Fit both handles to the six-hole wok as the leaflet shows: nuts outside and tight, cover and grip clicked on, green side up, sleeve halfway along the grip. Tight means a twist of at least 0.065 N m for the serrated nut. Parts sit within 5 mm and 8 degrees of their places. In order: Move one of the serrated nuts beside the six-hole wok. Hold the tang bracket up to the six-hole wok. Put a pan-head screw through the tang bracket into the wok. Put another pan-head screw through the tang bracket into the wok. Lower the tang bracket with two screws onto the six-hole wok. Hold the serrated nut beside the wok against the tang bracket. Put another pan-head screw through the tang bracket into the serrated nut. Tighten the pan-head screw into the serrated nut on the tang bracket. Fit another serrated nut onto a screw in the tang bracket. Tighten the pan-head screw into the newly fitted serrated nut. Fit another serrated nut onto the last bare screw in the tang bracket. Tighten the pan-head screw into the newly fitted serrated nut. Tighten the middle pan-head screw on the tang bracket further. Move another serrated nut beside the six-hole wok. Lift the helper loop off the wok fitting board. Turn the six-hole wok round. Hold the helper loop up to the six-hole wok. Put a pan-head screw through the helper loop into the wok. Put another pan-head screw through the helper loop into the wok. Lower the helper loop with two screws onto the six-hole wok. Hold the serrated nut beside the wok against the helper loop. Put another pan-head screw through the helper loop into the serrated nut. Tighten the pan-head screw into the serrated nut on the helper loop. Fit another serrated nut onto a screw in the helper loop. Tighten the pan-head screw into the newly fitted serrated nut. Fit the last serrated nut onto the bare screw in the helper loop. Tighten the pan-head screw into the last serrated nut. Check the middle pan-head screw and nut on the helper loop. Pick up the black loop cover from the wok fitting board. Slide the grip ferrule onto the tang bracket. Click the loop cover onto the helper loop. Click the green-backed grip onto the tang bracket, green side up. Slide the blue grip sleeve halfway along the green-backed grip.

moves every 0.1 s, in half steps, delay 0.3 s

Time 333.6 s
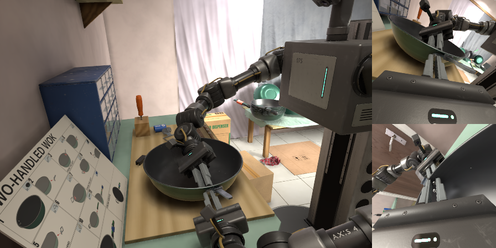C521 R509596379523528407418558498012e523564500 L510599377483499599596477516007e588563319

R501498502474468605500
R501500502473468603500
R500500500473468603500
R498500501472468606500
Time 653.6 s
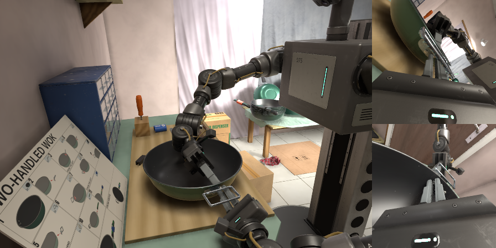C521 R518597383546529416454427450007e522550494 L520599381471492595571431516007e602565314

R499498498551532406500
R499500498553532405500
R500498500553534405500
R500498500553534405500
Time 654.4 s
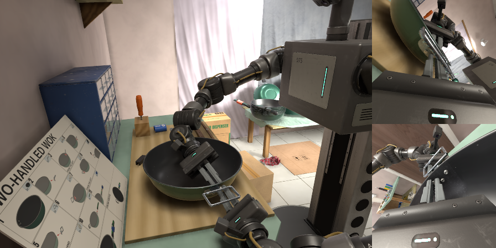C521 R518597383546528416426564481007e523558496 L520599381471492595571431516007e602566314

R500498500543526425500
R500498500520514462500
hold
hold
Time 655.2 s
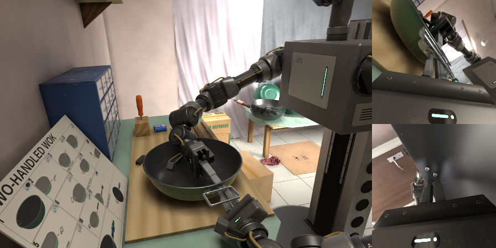C521 R518597383546528416502594533007e525562492 L520599381471492595571431516007e602565314

hold
R497498503
R496496506496498506500
R496496506477488537500
R500500504458476572500
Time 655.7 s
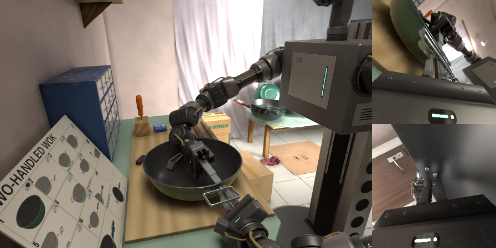C521 R518597383546528416502594533012e525562492 L520599381471492595571431516007e602566314

R501500502449468590500
R500500500447468595500
R500498500447468595500
R500500500445468596500
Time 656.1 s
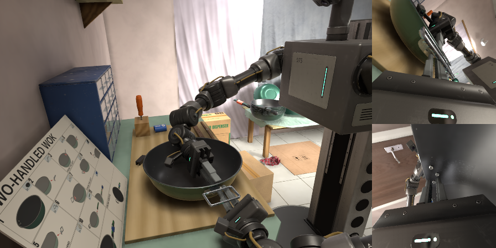C521 R517597384546528416476595519012e524561494 L520599381471492595571431516007e602566314

R500500500446468593500
R501500502444468594500
R501498502446468593500
R500500500447468595500
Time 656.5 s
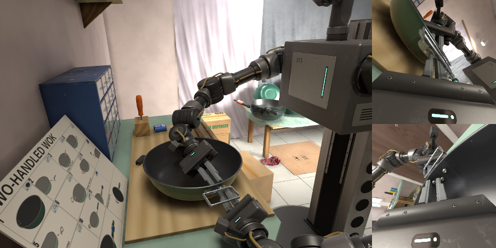C521 R517597383546529416422558477012e522556496 L520599381471492595571431516007e602565314

R500498500446468593500
R500500500446468593500
R500500500446468593500
R500500500447468595500
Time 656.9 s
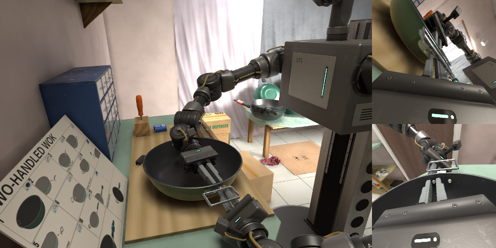C521 R517597384546528416416485449012e521553496 L520599381471492595571431516007e602565314

R498500501446470593500
R500500500450470587500
R503502497467480557500
R504500494487492524500
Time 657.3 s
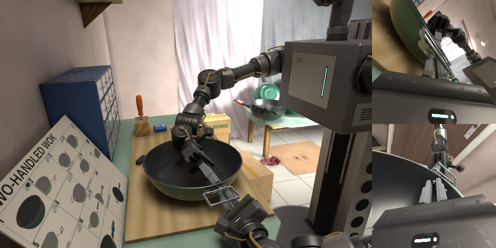C521 R517597384546529416461421452012e521549494 L520599381471492595571431516007e602565314

hold
R502500499
R500500500500500500488
R500500500
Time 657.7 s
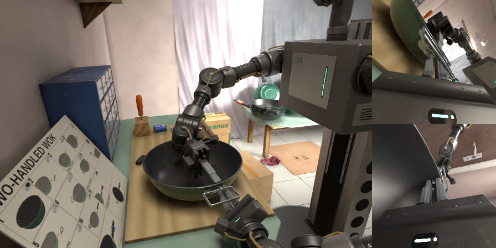C521 R518597383546528416505405470012e522548492 L520599381471492595571431516007e601565314

hold
hold
R500500500503502492500
R500500500522514461500
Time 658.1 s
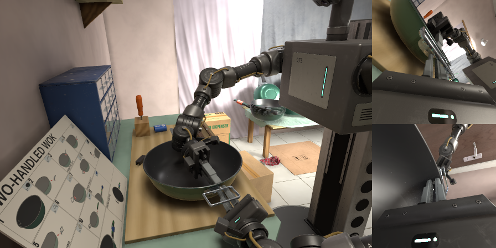C521 R518597383546528416505405471008e522548491 L520599381471492595571431516007e601565314

R500500500542524428500
R500500500551530410500
R500500500553532405500
R500498500553534405500
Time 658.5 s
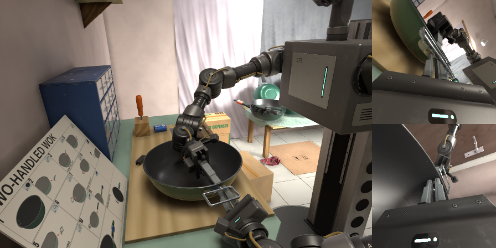C521 R518597383546528416487409462007e522549492 L520599381471492595571431516007e602566314

R500498500553534405500
R500498500553532405500
R500498500552532403500
R499498498553532405500
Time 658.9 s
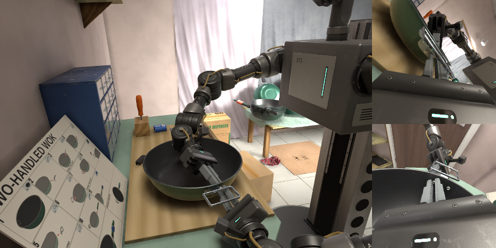C521 R518597383546529416428456446007e522551494 L520599381471492595571431516007e602565314

R499498498553534405500
R499498498555534404500
R500498500553532405500
R500498500553532405500
